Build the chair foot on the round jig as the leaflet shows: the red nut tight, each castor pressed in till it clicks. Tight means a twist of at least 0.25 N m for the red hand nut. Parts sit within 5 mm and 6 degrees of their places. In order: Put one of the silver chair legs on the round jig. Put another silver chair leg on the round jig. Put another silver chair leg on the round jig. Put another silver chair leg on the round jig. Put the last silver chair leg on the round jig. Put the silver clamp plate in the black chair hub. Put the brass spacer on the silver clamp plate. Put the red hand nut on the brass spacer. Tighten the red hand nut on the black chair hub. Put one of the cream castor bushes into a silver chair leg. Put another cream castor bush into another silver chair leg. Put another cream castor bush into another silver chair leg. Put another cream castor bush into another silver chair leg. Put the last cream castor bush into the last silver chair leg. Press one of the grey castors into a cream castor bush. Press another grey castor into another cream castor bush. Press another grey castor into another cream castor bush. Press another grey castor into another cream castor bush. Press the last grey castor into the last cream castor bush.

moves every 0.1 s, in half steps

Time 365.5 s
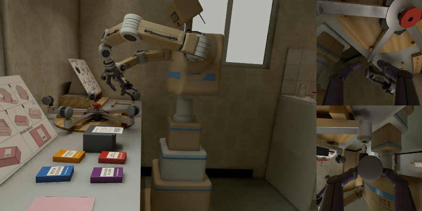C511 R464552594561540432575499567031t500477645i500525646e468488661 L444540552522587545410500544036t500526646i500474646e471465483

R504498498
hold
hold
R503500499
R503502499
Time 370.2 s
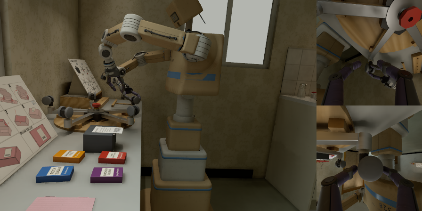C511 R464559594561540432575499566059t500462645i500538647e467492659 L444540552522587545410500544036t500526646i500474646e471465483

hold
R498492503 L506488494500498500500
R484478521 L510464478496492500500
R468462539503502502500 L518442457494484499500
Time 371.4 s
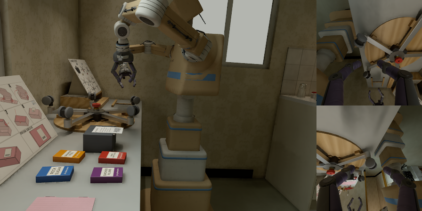C511 R448540626527578444595487527066t500458646i500541647e482468679 L461522506502593536400505492036t500526646i500474646e494455438

R491462571532550516500 L547494375491462499500e597498424
R493468565527552518500 L547498375491460499500e606496432
R495476553519546515500 L547500377493460500500e606504443
R496482539514534512500 L546506379495462501500e604522451
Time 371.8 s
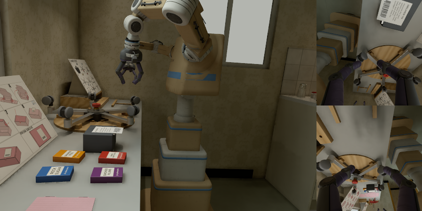C511 R445534640498589455599496489066t500458646i500541647e498468690 L470521480491595531407503464036t500526646i500474646e517456423

R498490520507518508500 L544514383495462501500e594546457
L541518392497464501500e582558466
L532524417497472501500e563546479
L523526444497482501500e544524491
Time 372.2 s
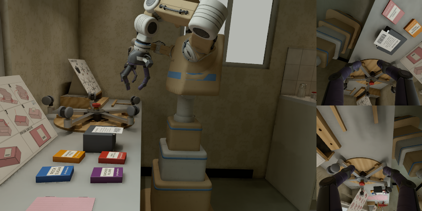C511 R445533642492590458598500481066t500458646i500541647e501468691 L477525458482595527418501442036t500526646i500474646e536467415

R502498501 L512516475
hold
L503500499498498499500
hold
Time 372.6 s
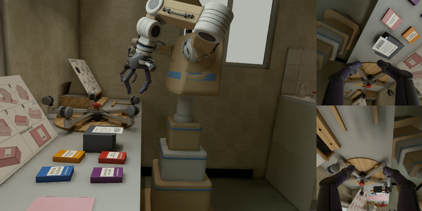C511 R445533643492591458598500481066t500458646i500541647e501468691 L478528455481595525420500439036t500526646i500474646e539469415

hold
hold
hold
R502498501 L501496503
hold
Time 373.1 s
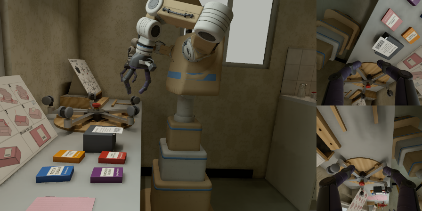C511 R445533643492591458598500481066t500458646i500541647e501468691 L478527455481595525421500439036t500526646i500474646e538468415

R503498502
L502498501
R502498501
hold
hold
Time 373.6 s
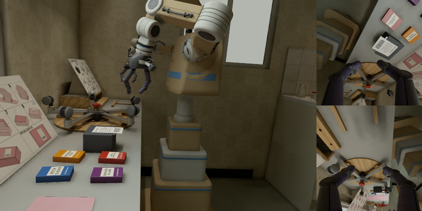C511 R445534643492591458598500481066t500458646i500541647e501468691 L478528455481595525421500439036t500526646i500474646e538468415

hold
hold
hold
hold
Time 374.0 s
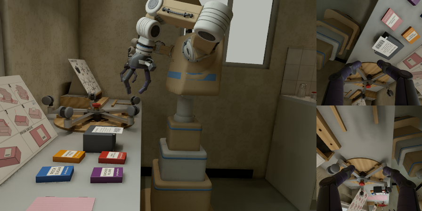C511 R445534643492591458598500481066t500458646i500541647e501468691 L478528455481595525421500439036t500526646i500474646e538468415

hold
hold
hold
hold
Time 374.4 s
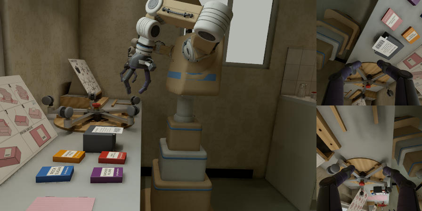C511 R445534643492591458598500481066t500458646i500541647e501468691 L478528455481595525421500439036t500526646i500474646e538468415

done
